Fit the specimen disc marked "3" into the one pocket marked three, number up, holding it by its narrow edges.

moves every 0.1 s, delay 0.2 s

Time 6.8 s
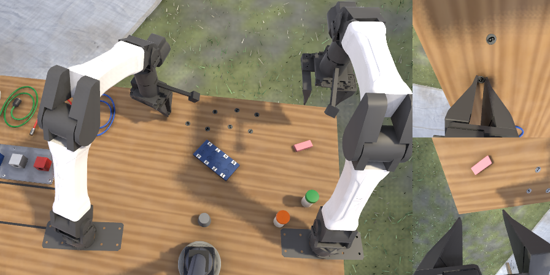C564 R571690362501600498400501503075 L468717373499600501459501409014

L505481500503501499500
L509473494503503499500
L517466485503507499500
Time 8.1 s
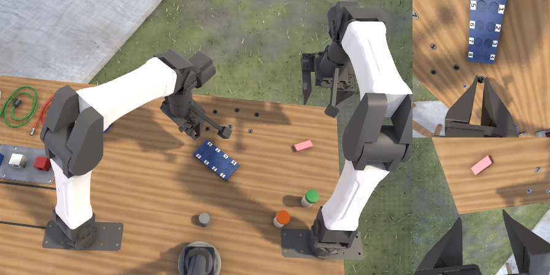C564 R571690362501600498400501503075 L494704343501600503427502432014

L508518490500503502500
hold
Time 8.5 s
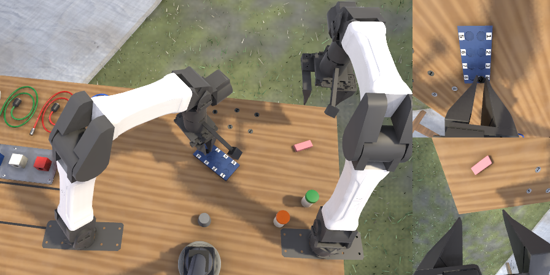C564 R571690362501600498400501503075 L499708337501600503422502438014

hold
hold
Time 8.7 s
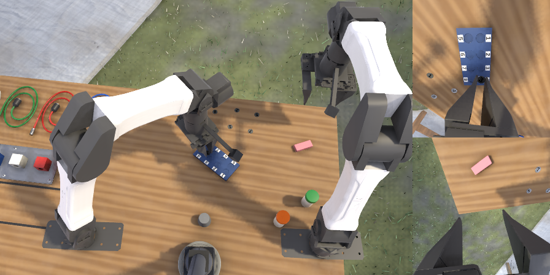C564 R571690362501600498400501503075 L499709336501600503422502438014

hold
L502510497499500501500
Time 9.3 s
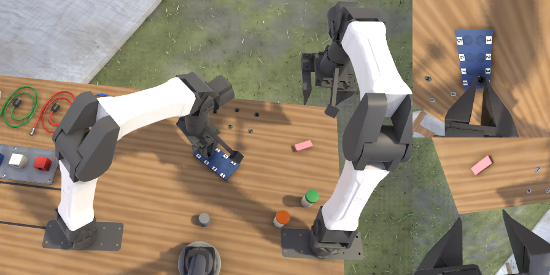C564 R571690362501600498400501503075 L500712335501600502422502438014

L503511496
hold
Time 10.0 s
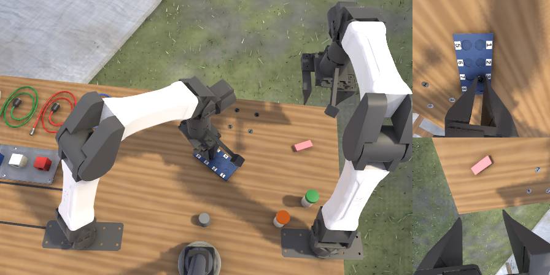C564 R571690362501600498400501503075 L500714335501600502422502438014

hold
L502505497499500500500
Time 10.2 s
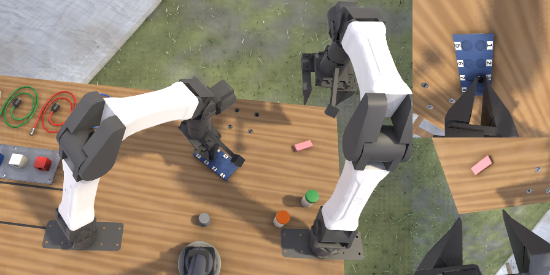C564 R571690362501600498400501503075 L500715335500600501422501438014

L502505497
hold
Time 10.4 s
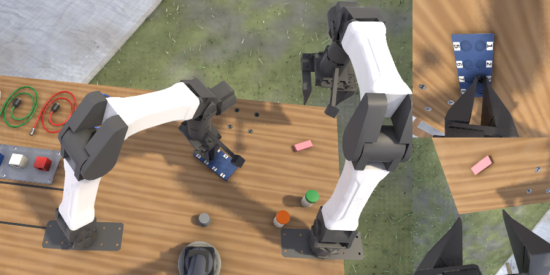C564 R571690362501600498400501503075 L500716335500600501422501438014

hold
L501506499500500501500
L500507501
L500507501501500502500
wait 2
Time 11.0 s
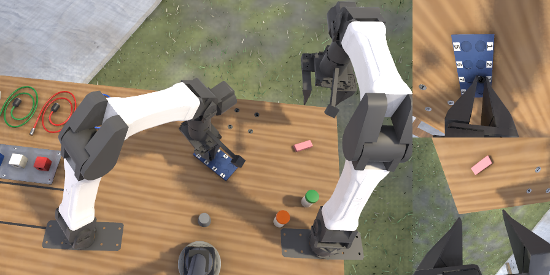C564 R571690362501600498400501503075 L500716335499600501422500438014

L500506501500500501505
hold
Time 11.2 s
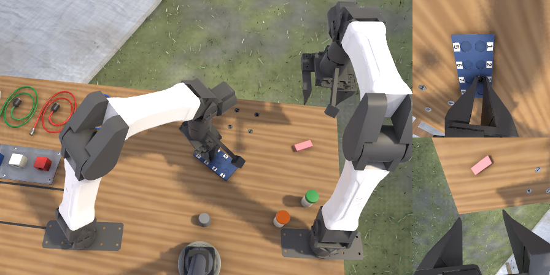C564 R571690362501600498400501503075 L500716335499600502422500438014

hold
hold
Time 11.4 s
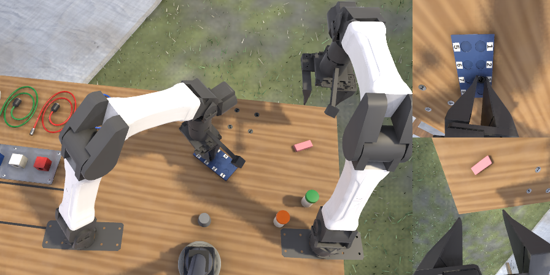C564 R571690362501600498400501503075 L500716335499600502422500438019

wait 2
L500489501501500499500
L499472501502500495540
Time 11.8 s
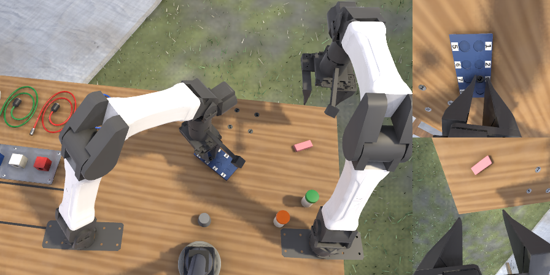C564 R571690362501600498400501503075 L500716335499600502422500438019

L496457498506500490540
L491448495509500485540
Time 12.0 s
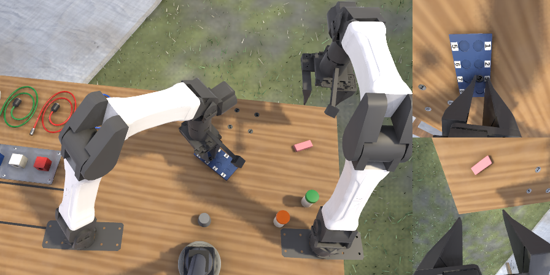C564 R571690362501600498400501503075 L500714335500600501422501438024

L484453491511500483530
L481464490511500482500
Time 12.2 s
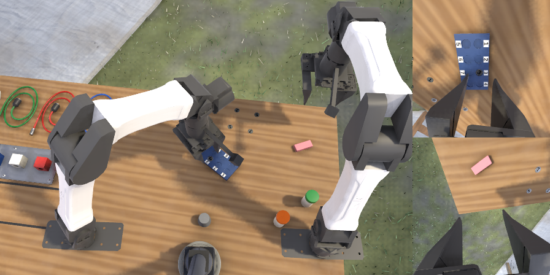C564 R571690362501600498400501503075 L498704334509599507422511438064

L481476488510501483500
L481482488509501483500
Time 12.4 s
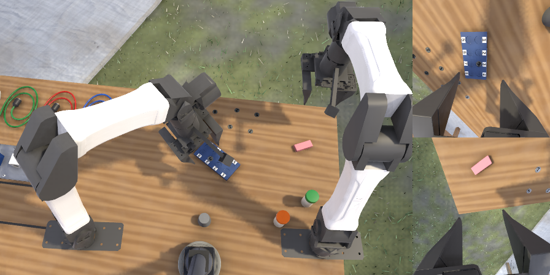C564 R571690362501600498400501503075 L495696332520597515425525439075

L484486490509501485500
L487489492508501487500
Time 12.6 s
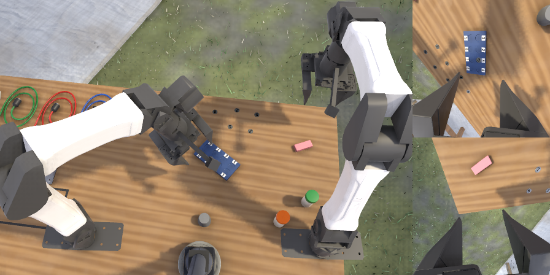C564 R571690362501600498400501503075 L491693330531593521428537441075

L492492494506501490500
L494496496504501493500
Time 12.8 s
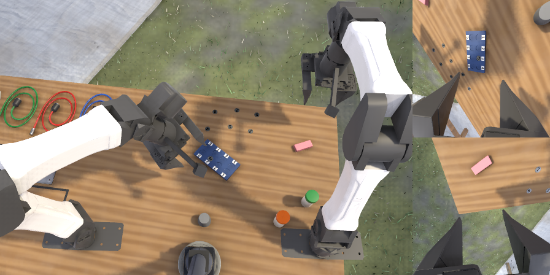C564 R571690362501600498400501503075 L489691329538589526432546444075

L497498498
hold
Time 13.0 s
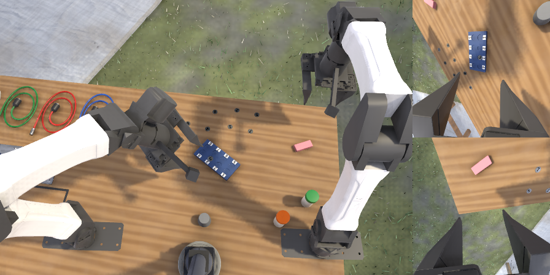C564 R571690362501600498400501503075 L487690328542586528434550445075

L500498499
hold
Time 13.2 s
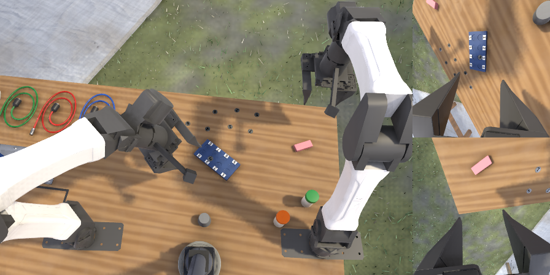C564 R571690362501600498400501503075 L487690328542586529434551445075

hold
hold
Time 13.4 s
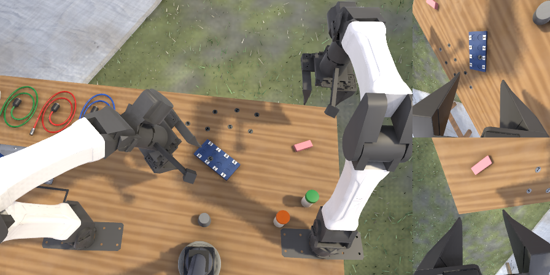C564 R571690362501600498400501503075 L487690328542586529434551445075

hold
hold
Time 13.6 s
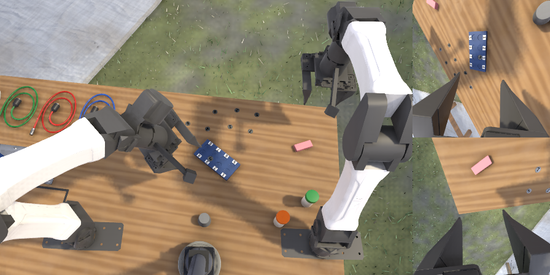C564 R571690362501600498400501503075 L487690328542586529434551445075

hold
hold
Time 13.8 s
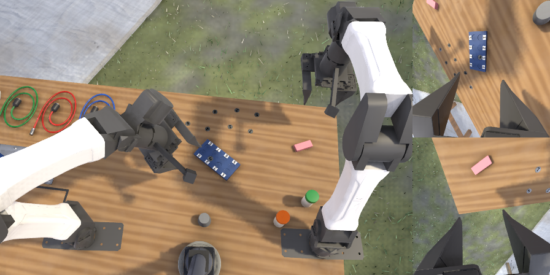C564 R571690362501600498400501503075 L487690328542586529434551445075

done
